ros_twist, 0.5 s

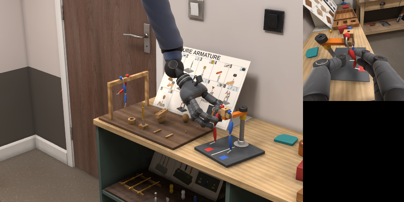R 641 -826 126, -18 -81 -56, -94 31 -13, 10, tips 0 -18 173, 15 9 177, -15 20 178. Base. Camera -822 -1634 825, 75 56 -35, 60 -80 -1

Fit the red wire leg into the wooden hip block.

twist: {linear: {x: 0.000, y: 0.001, z: -0.012}, angular: {x: 0.00, y: 0.00, z: 0.00}}
gripper: {position: 0.000}
thumb: {thumb_x: 0.000, thumb_y: 0.000, thumb_z: 0.000}
index: {index_x: 0.000, index_y: 0.000, index_z: 0.000}
middle: {middle_x: 0.000, middle_y: 0.000, middle_z: 0.000}
cmd_vel: {linear: {x: 0.000, y: 0.000}, angular: {z: 0.000}}
